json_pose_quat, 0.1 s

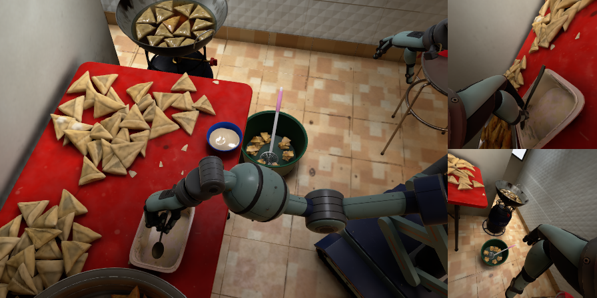R 449 68 180, 0 0 -100, 100 0 0, 96, tips 15 -12 123, 21 106 124, 4 106 125, -13 107 122. L 432 822 88, -27 33 -90, -75 -66 -2, 0, tips 15 -38 124, 16 -55 126, 7 -43 70, -10 -41 62. Camera 41 903 988, 46 -30 -83, -56 -83 0
{"right": {"position": [0.449, 0.068, 0.180], "rotation": [0.000, -0.707, -0.708, 0.000], "gripper": 0.096, "thumb": [0.015, -0.012, 0.123], "index": [0.021, 0.106, 0.124], "middle": [0.004, 0.106, 0.125], "ring": [-0.013, 0.107, 0.122]}, "left": {"position": [0.432, 0.822, 0.088], "rotation": [0.099, -0.890, 0.401, 0.195], "gripper": 0.000, "thumb": [0.015, -0.038, 0.124], "index": [0.016, -0.055, 0.126], "middle": [0.007, -0.043, 0.070], "ring": [-0.010, -0.041, 0.062]}}

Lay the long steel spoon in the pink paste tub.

{"left": {"position": [0.433, 0.822, 0.071], "thumb": [0.016, -0.041, 0.123], "index": [0.017, -0.051, 0.124]}}
